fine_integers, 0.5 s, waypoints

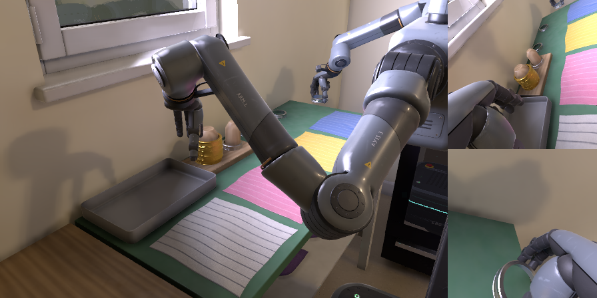R 501 -532 849, 1 -2 -100, 74 -67 2, 65, tips 17 5 123, 27 86 125, 6 87 125, -13 41 58. L 447 392 1005, 0 -1 -100, -60 80 -1, 96, tips 17 13 122, 29 -106 123, 6 -107 125, -18 -107 121. Base. Camera -34 967 1344, 52 -74 -43, -83 -56 -3
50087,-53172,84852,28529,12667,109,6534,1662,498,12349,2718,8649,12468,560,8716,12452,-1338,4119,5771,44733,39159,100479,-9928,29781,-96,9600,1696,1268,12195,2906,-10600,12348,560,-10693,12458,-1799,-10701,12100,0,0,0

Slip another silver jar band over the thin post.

51742,-43575,87722,27796,14228,20,5086,1746,1520,12356,2724,8015,12468,560,8087,12406,-1331,4160,5731,44736,39197,100464,-10097,29753,-33,9600,1696,1268,12195,2906,-10600,12348,560,-10693,12458,-1799,-10701,12100,14,-2,-1
